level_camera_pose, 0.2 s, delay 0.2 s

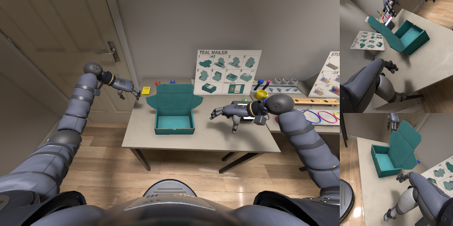R 261 478 296, -12 99 -12, -71 0 71, 96, tips 15 -12 123, 23 106 124, 7 106 125, -10 40 66, -22 39 60. L -233 477 478, -1 98 18, -100 0 -7, 69, tips 15 -5 124, 24 -89 126, 6 -89 125, -10 -40 66, -21 -39 60. Base. Head 0 53. Camera 605, 0 80 61, 100 0 0
R565619324488599488429500571096t500500500i500500500m500500500r500500500l500500500 L442619369499598518400500493069t500500500i500500500m500500500r500500500l500500500 B500500500 E500500

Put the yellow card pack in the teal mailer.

R565620324487598488429500571096 L442619370499598518400500493068t500499500i500501500l500500501 B568498469 E501500
